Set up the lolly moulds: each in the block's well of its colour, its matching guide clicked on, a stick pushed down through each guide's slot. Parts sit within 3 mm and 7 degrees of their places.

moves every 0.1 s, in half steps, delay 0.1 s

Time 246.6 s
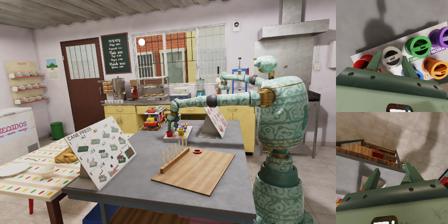C512 R644587772500600500597500523069e706544738 L502624638479596521573501569054e573561588

L502504500500500500515
L502500498
hold
hold
L500494498
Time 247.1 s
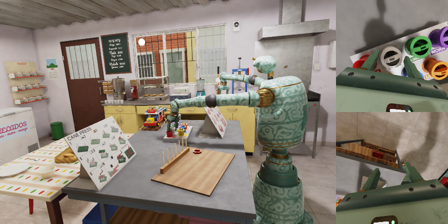C512 R643587773500600500597500523069e706544738 L502624638479596521573501569068e572560586

L498486500
L502470496
L511448482500506502500e491460458
L517436460498514500497e492450434
L528450435496522498500e495456408
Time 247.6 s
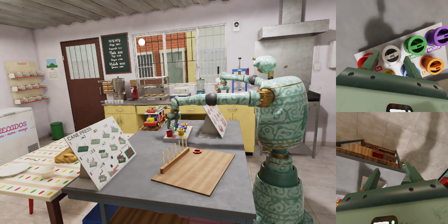C512 R643587773500600500597500523069e706544738 L503617637479596521574501567068e572555581

L538470415496528498500
L541478407496530498500
L543478405496532498500
L543476405498532498500
L543478405498532496500
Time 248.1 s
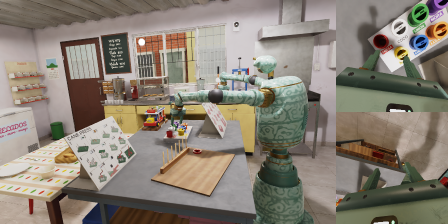C512 R643587773500600500597500524069e706544738 L513608615485596522588503547065e572548553

L543478405498532496500
L541478407498532498500
L543478405498532498500
L543478405500532498500
L543478405500532498500
